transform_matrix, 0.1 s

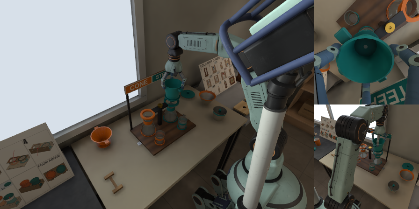R 495 58 285, 0 0 -100, 93 37 0, 97, tips 0 -61 147, 48 27 147, -47 26 147. Base. Camera -103 675 841, 59 -49 -64, -64 -77 0
matrix: -0.366 0.931 -0.004 0.495 0.931 0.366 0.002 0.058 0.003 -0.003 -1.000 0.285; gripper: 0.097; thumb: 0.000 -0.061 0.147; index: 0.048 0.027 0.147; middle: -0.047 0.026 0.147
base: 0.000 0.000 0.000

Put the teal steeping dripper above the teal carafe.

matrix: -0.388 0.922 0.001 0.498 0.922 0.388 -0.005 0.055 -0.005 -0.001 -1.000 0.281; gripper: 0.082; thumb: 0.000 -0.049 0.147; index: 0.032 0.016 0.145; middle: -0.031 0.018 0.145
